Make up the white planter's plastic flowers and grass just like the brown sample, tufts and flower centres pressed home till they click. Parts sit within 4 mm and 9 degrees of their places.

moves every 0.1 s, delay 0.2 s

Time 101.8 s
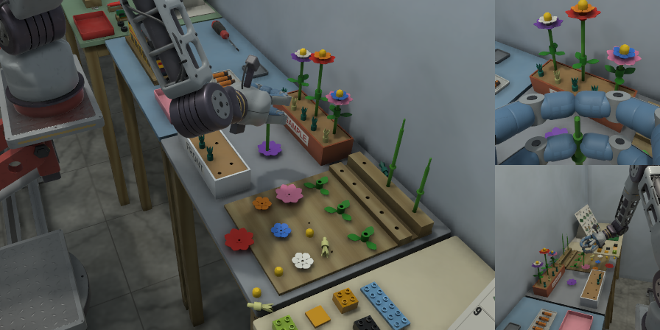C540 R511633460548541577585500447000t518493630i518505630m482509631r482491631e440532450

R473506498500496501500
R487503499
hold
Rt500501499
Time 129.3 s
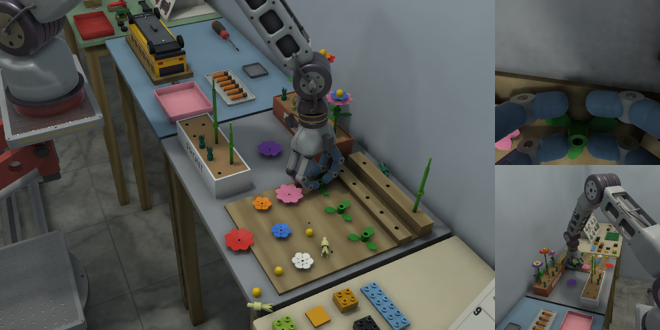C540 R539680451510599486581500558011t518487631i518513631m482514631r482486631e470549476

Rt500503497i500493496m500492495r500508495
Rr500507496
Rt500503500i500496499m500492497r500508497
hold
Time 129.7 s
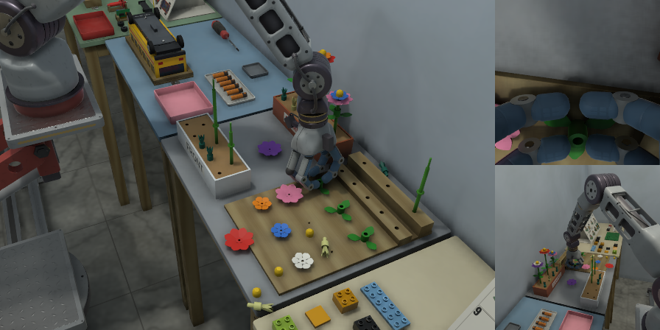C540 R539680451510599486581500558004t518488628i518508627m482514630r482486630e470549476

Rt500501500
R500499500m500492496
R500494500t500498502i500506503m500498500r500502500
R500487500i500506504
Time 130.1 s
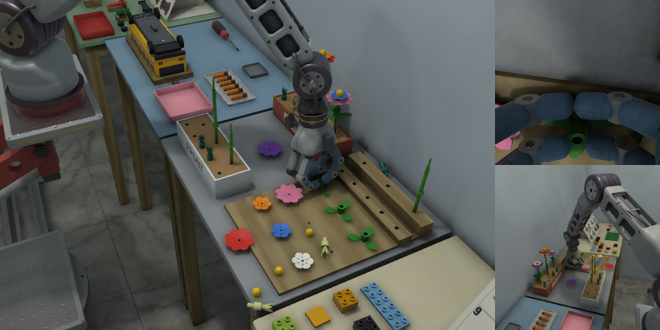C540 R539680451510599486581500558000t518490628i518506627m482513630r482486630e470549476

R500483500m500498500r500503500
R500485500m500497500
R500491500
Rr500503499
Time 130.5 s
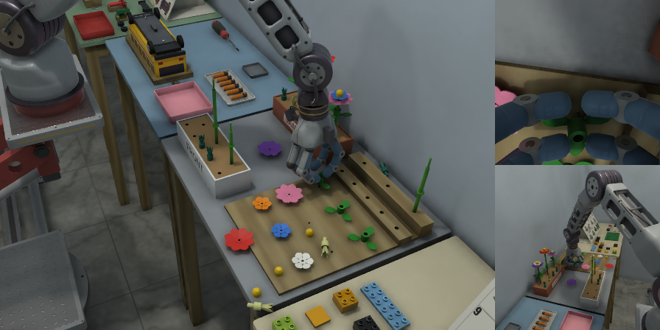C540 R539674451510599486581500558007t518488630i518511631m482513631r482487631e468547477

Rm500496499r500504499
Rm500496498r500504498
R500499500
R496492502500501500500r500505498
R492483505500503499500m500495497r500505497
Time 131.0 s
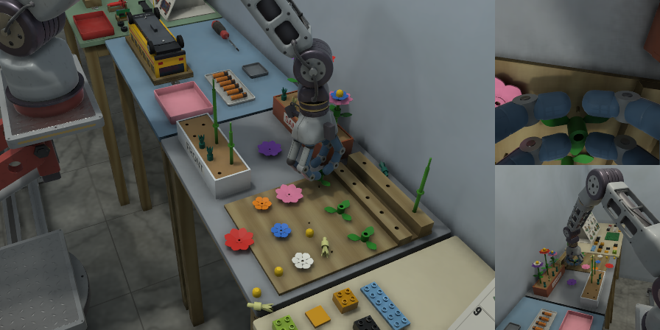C540 R539673451510599486581500558007t518488630i518512631m482513632r482487632e467545477

R486469509500505499500
R480459512501507499500
R475450513501509499500m500494496
R471448513501510498500r500506497
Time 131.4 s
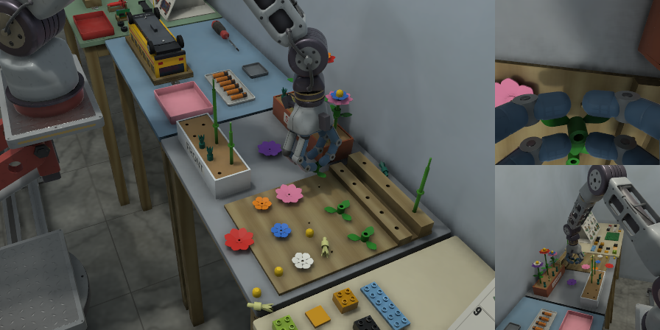C540 R536666453510598486584499555007t518488630i518512631m482513632r482487632e463539479

R467447512501513498500
R464449509501516498500m500493496r500506496
R460453507501518498500r500507496
R456458506501520497500
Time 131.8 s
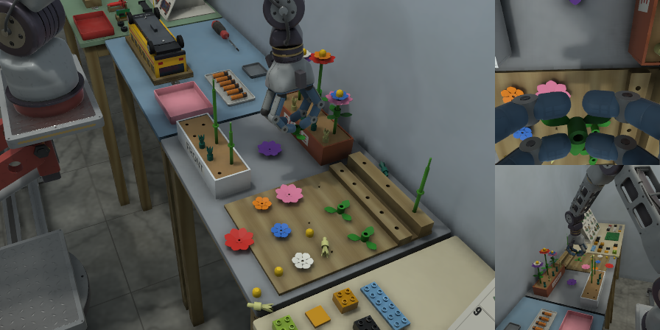C540 R524644458512598485591495542007t518488630i518512631m482513631r482487632e446522485

R451466510501520497500m500493495r500507495
R448475515501519497500m500492495
R449484518500517498500r500508495
R454490517500514498500
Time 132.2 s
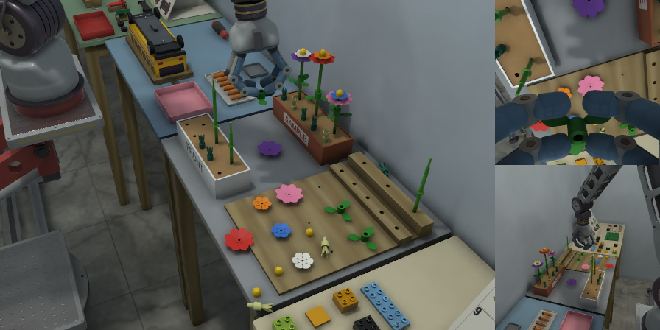C540 R503625463513598483599489512007t518488630i518512631m482513631r482487631e418506492

R465495513500510499500
R477497507500507500500m500491495r500509496
R489500503
R496500501500501500500
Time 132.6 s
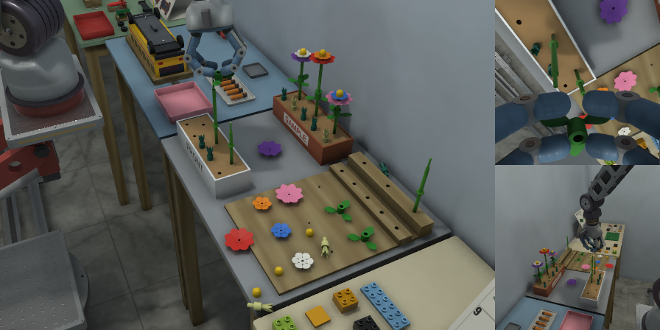C540 R487621469513597481599486495007t518488630i518512631m482513631r482487631e405502496

Rm500490495r500510495
hold
hold
Rm500490494r500511494
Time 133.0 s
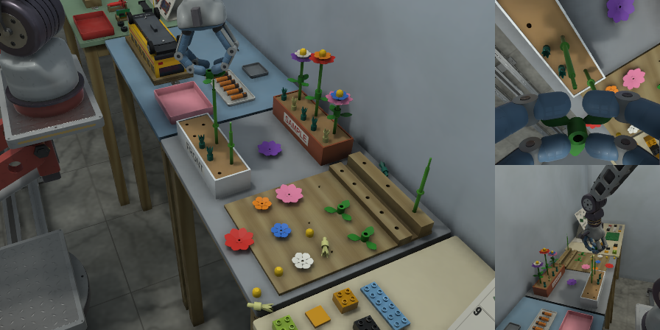C540 R484621469512597480599486491007t518488630i518512631m482513631r482487631e403502496

R501501502m500489494
R501504508500500501500
R502507513500500502500
R503509515500500502500r500512494
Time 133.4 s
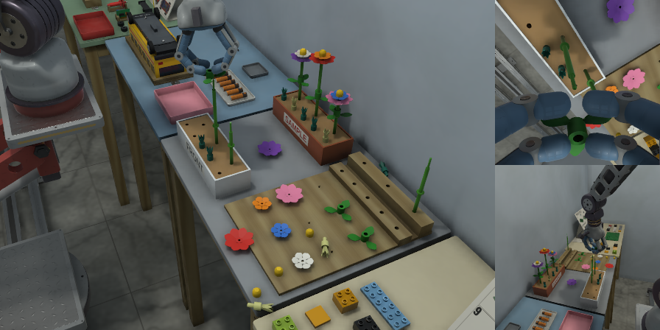C540 R484621470512597481599486491007t518488630i518512631m482513631r482487631e403502496

R503509513500500502500
R501507506m500488494
R501506500m500488493
R500508499r500513493
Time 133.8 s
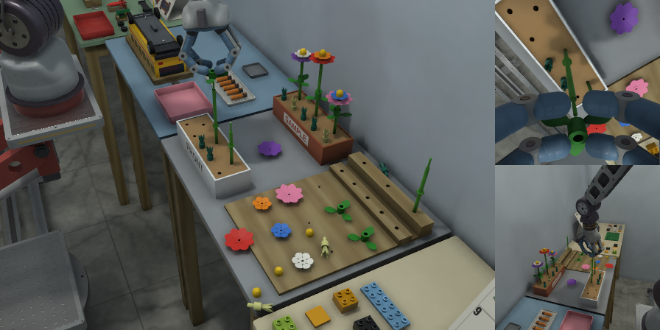C540 R485624475510598480599489491007t518488630i518512631m482513631r482487631e407503497

R500511501m500487493
R500513503
R500515504
R499518503m500486492r500513492
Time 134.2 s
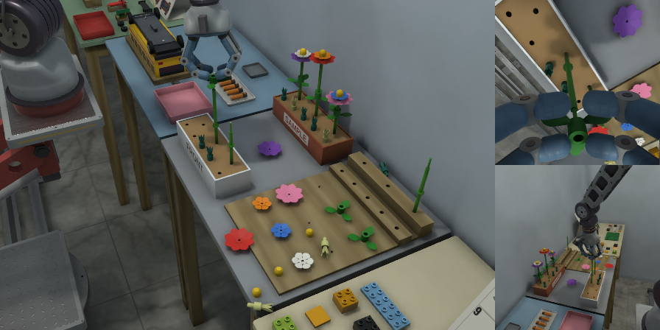C540 R485629476509598480599489491007t518488630i518512631m482513631r482487631e411504497

R500522502r500514492
R500528501
R500532500
R499533500
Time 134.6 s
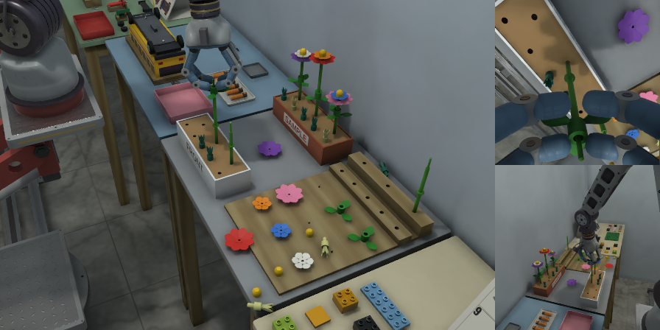C540 R485637477509598480599489491007t518488630i518512631m482513631r482487631e418506496

R500531500m500485491r500515491
R500526500
R500519500
R499509500
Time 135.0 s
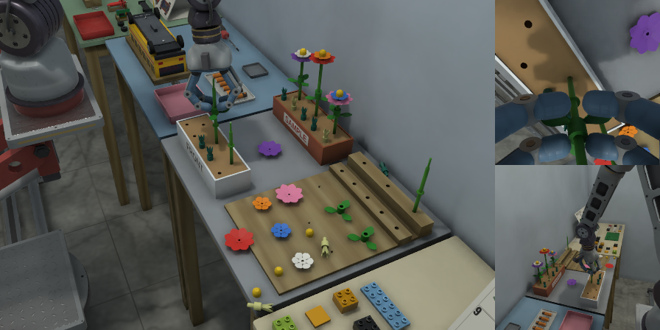C540 R485649477509598481599489491007t518488630i518512631m482513631r482487631e427509495

R500503500m500484491
Rm500484490r500516490
hold
hold
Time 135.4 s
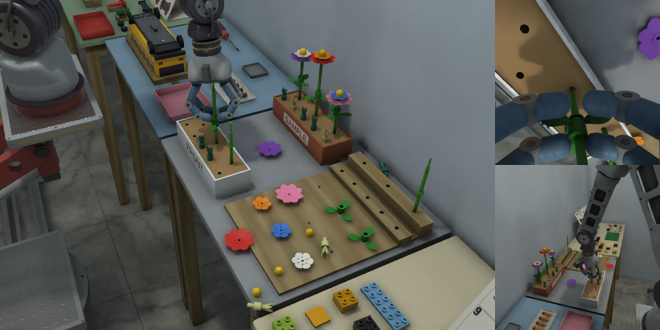C540 R485654477509598481599489491007t518488630i518512631m482513631r482487631e432512495

Rt500497501i500504500m500487491r500512491
Rt500493500i500507500m500491491r500508491
Rt500493500i500507500m500493491r500506491
Rm500494492r500506492
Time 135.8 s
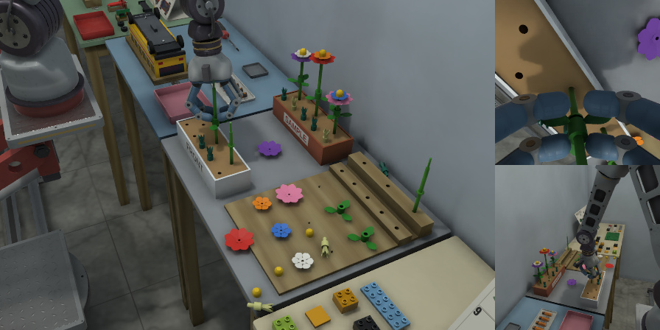C540 R485654477509598481599489491013t518485631i518514631m482513630r482486630e431512495

Rm500496494r500505494
Rm500496496r500504496
Rm500497498r500504498
Rm500498500r500502500
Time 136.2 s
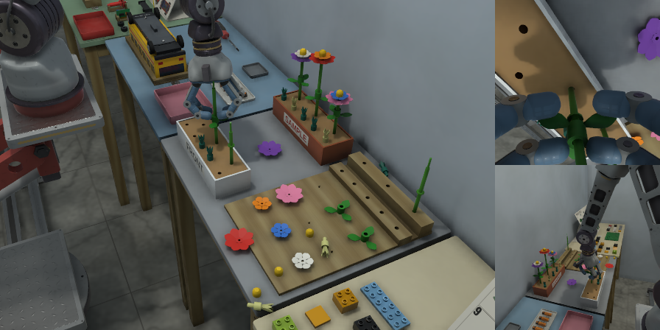C540 R485654477509598481599489491022t518481630i518519631m482514626r482486626e431512495

Rm500499501r500501501
Rm500500501r500500501
Rm500501502r500499502
Rm500503502r500498502
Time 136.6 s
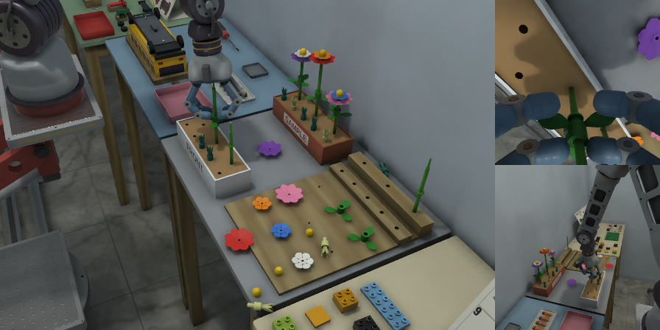C540 R485654477509598481599489491022t518481630i518519631m482514627r482486627e431512495

Rm500505503r500496503
Rr500496502
Rt500498501i500502500m500505502r500494502
Rt500497500i500503500m500504501
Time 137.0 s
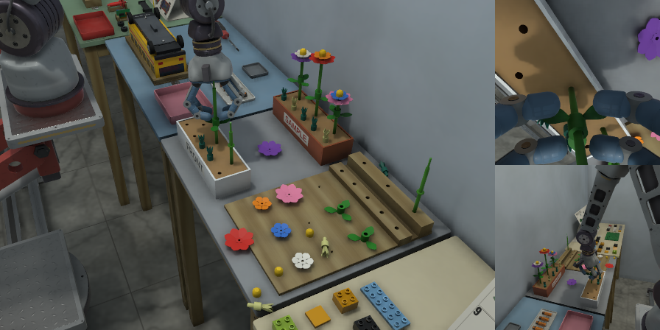C540 R485654477509598481599489491022t518481630i518519631m482518630r482483630e431512495

hold
hold
hold
hold
hold
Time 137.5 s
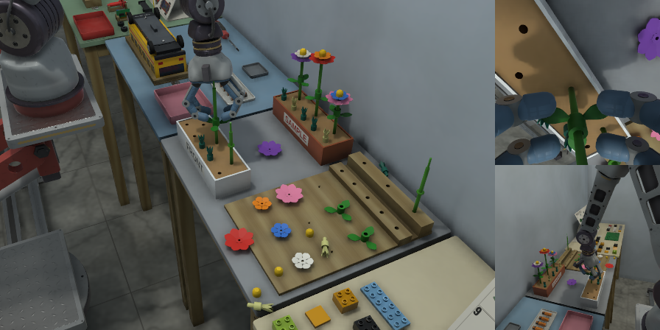C540 R485654477509598481599489491028t518478630i518522631m482522631r482479631e431512495

hold
R500494505t500498501i500502500m500503500r500497500
R501487511t500494501i500506500m500506500r500494500
R501484518t500491501i500509500m500509500r500490500
R501485518t500492501i500508500m500508500
R497480498501501501500
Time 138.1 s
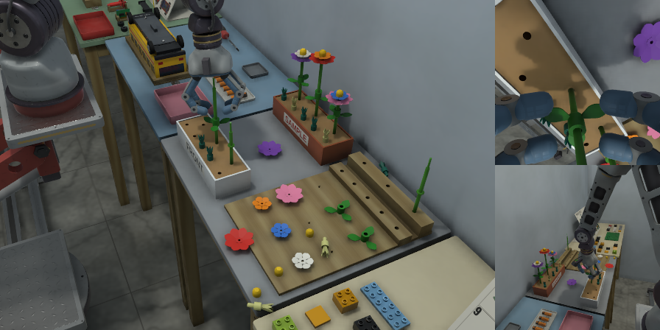C540 R486650481510598481599489491038t518473631i518527631m482527631r482473631e428510497

R494476473503502502500t500498500
R495475455504503502500t500500499
R499478447504504503500
R507488443505507503500
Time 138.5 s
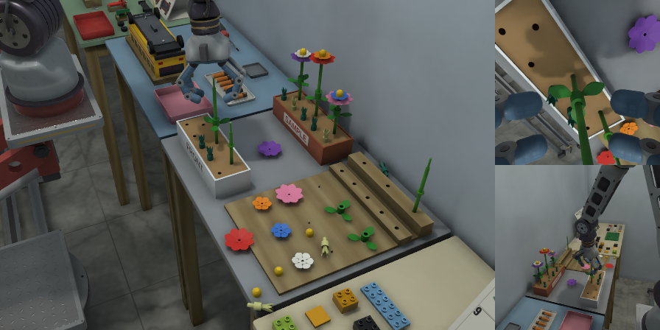C540 R484642476508598483599490489048t518468632i518531631m482532631r482468631e421507496

R516501443505509503500
R519515444505509502500
R518524446504508502500
R516531448503506501500
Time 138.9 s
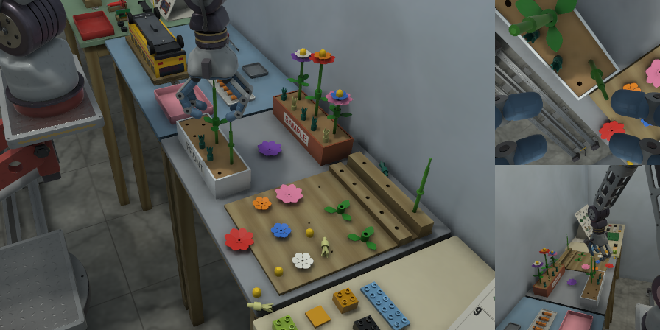C540 R488639452502599490598496479047t518468631i518532631m482532631r482468631e422509485

R514535451503504500500
R511537452503502500500
R510538453503501500500
R508536457502501500500
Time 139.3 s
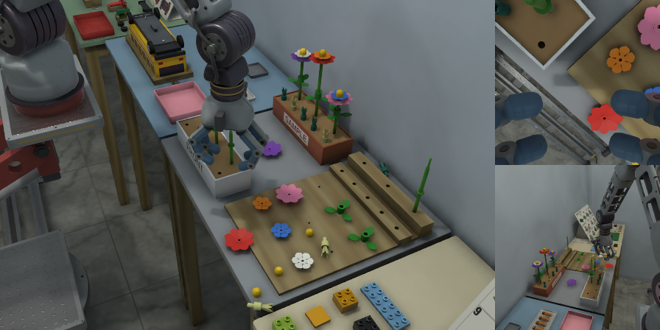C540 R494652430500600496596499471047t518468631i518532631m482532631r482468631e436519469

R507531462501501499500
R506523472501501499500
R504515482
R502508492
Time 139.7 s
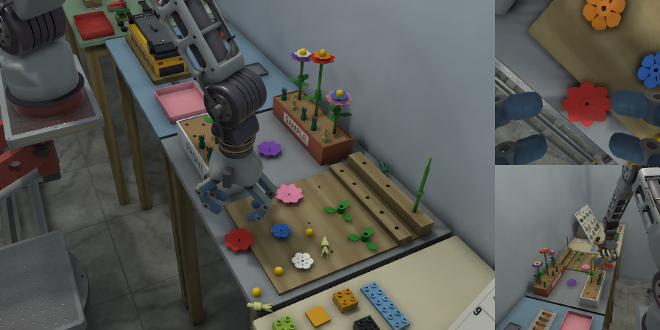C540 R497667413500600500595500469047t518468631i518532631m482532631r482468631e445533454

hold
R500500500
hold
R500501500
R500507499
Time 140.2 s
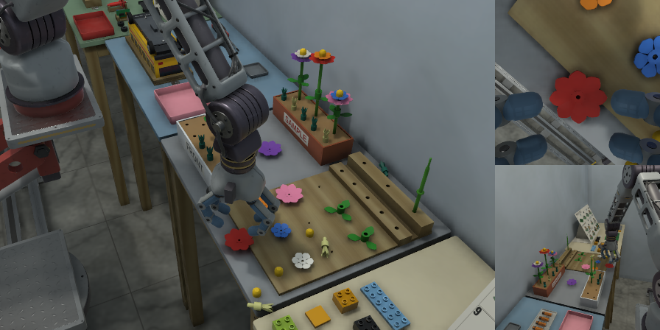C540 R498669410500600500595500469047t518468631i518532631m482532631r482468631e447537450

R500515498
R500520498
R499522498
R499519499
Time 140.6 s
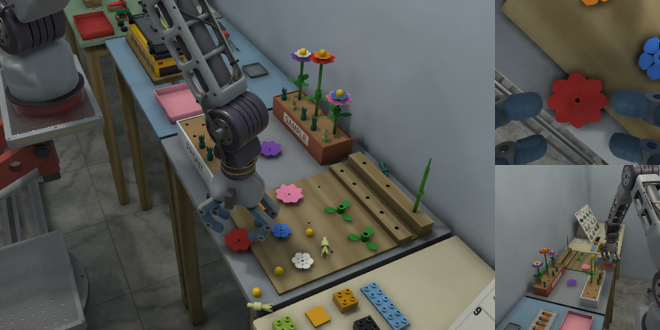C540 R498674409500600500595500469047t518468631i518532631m482532631r482468631e448539449

R500514499
R500508500
hold
R500500500
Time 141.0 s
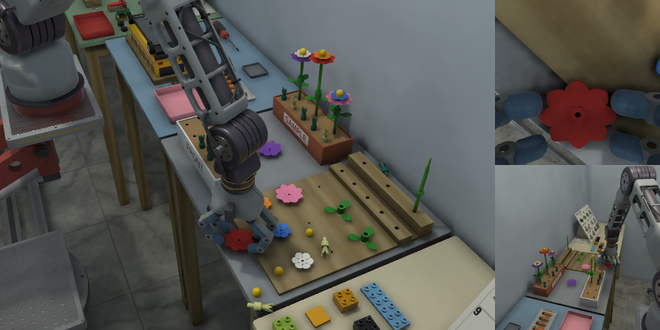C540 R497681409500600500595500469047t518468631i518532631m482532631r482468631e450544446

hold
Rt500501500i500499500m500499500r500501500
Rt500504500i500496500m500495500r500505500
hold
Ri500495500m500495500r500505500
Rt500505500i500494500m500495500r500505500
Rt500502499i500497499m500498499r500502499
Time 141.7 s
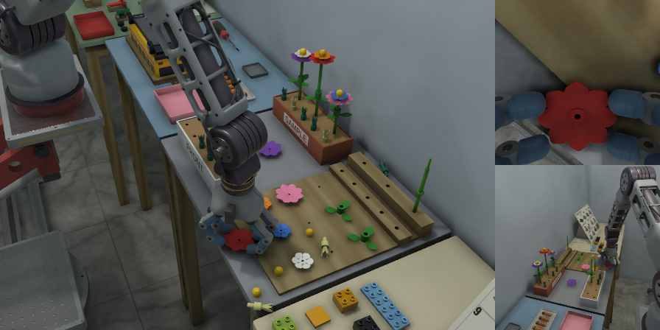C540 R497681409500600500595500469041t518471631i518529631m482528631r482472631e451545446

Rt500504498i500494498m500495498r500505498
Ri500495497
R500499500
R500493500
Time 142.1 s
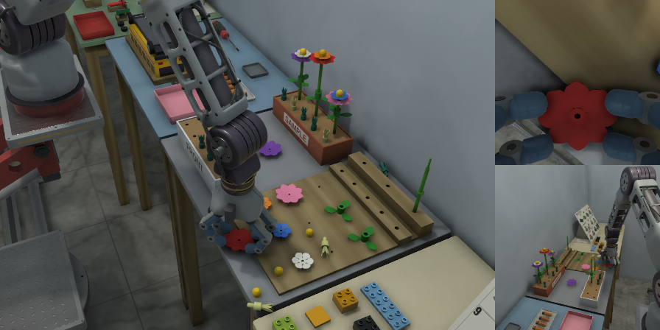C540 R497681409500600500595500469040t518472631i518527631m482527631r482473631e451545446

R500487500
R500484500
R500485500
R500490500
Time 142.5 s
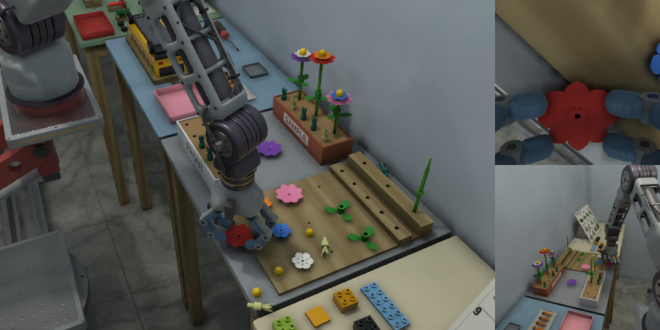C540 R497677409500600500595500469040t518472631i518528631m482527631r482473631e450543447

hold
hold
hold
R499493505
R497485511
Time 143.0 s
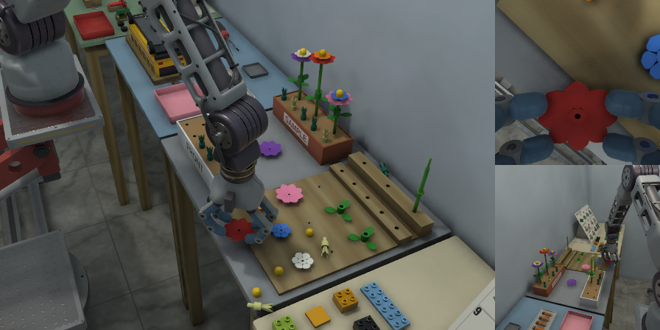C540 R497674409500600500595500469040t518472631i518528631m482527631r482473631e448540448

R494475521
R492469529500501501500
R490463537
R489461542
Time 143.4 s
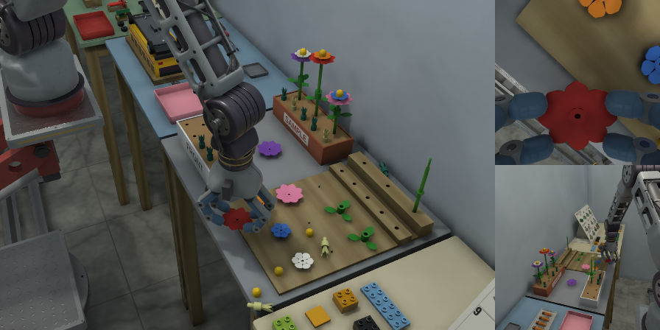C540 R496668413500600500595500469040t518472631i518528631m482527631r482473631e446535452

R488460545500501500500
R488461546
R488462545
R488462545
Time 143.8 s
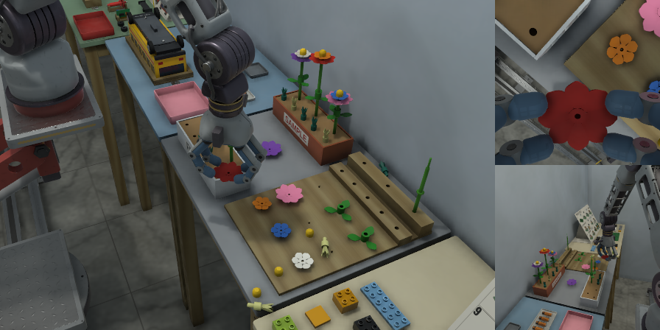C540 R491650433500600499595500467040t518472631i518528631m482527631r482473631e433518470

R487461545500501501500
R488461544
R489464540
R491469534
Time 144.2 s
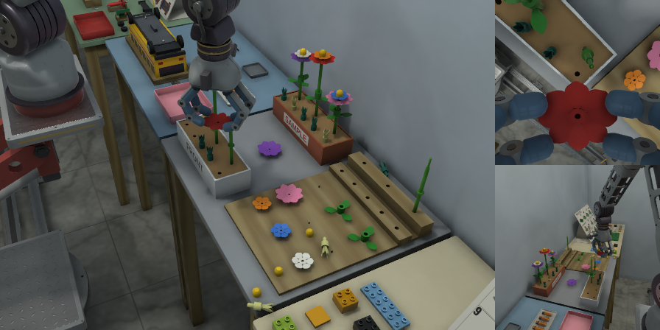C540 R487636450500600499594500467040t518472631i518528631m482527631r482473631e423510481

R493477525501501501500
R496484516
R498492508
hold
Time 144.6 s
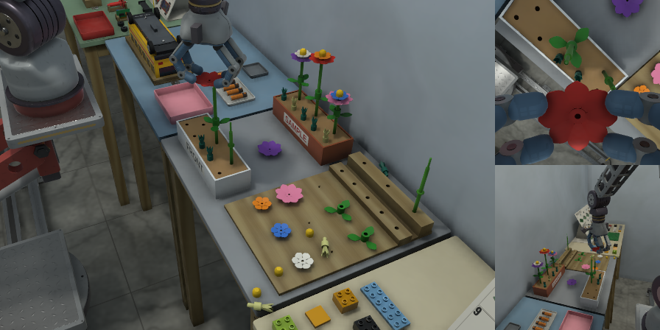C540 R483622464499600499594500466040t518472631i518528631m482527631r482473631e411504491

hold
hold
R503503506
R504506512
